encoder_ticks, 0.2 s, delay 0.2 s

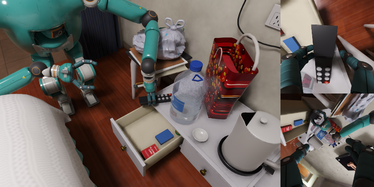R joints 56 41 -51 134 5 -35 -18, 415 97 553, 43 87 -23, -56 46 69, 96, tips 0 -57 146, 12 56 147, -12 56 147. L joints 67 71 -45 96 62 -75 18, 528 355 347, 1 7 -100, -93 38 1, 66, tips 0 42 145, 12 -41 146, -12 -41 146. Torso joints 126. Camera 1076 -22 1086, -60 34 -72, 51 86 -2
2688,2517,1467,3568,2110,1654,1849,96,0,-57,146,12,56,147,-12,56,147,2812,2860,1539,3137,2758,1199,2255,66,0,42,145,12,-41,146,-12,-41,146,126

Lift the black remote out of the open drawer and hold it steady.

2688,2517,1467,3568,2111,1655,1849,96,0,-57,145,12,56,146,-12,56,146,2813,2858,1546,3124,2779,1205,2235,60,0,38,145,12,-37,146,-12,-37,146,126
